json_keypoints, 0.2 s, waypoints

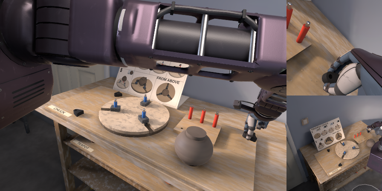R 384 -592 901, 0 0 -100, 96 -27 0, 22, tips 13 19 105, 20 51 106, 6 57 105, -8 34 51, -17 33 47. Base. Camera -180 -327 1239, 90 18 -40, 21 -98 5
{"arm": {"points": [384.3, -592.0, 1021.5, 363.6, -586.5, 901.5, 404.1, -598.0, 901.4], "thumb": [12.9, 19.1, 104.6], "index": [19.6, 50.6, 105.6], "middle": [5.5, 57.0, 104.9], "ring": [-8.0, 33.8, 51.3], "little": [-17.4, 32.9, 46.6]}, "base": [0.0, 0.0, 0.000]}

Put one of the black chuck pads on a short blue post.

{"arm": {"points": [383.9, -592.3, 1023.2, 370.3, -588.7, 903.3, 396.6, -596.1, 903.2], "thumb": [12.8, 29.0, 102.5], "index": [18.6, 44.6, 103.6], "middle": [5.4, 53.7, 104.0], "ring": [-8.0, 33.8, 49.3], "little": [-17.4, 32.8, 45.7]}, "base": [0.0, -0.1, 0.000]}
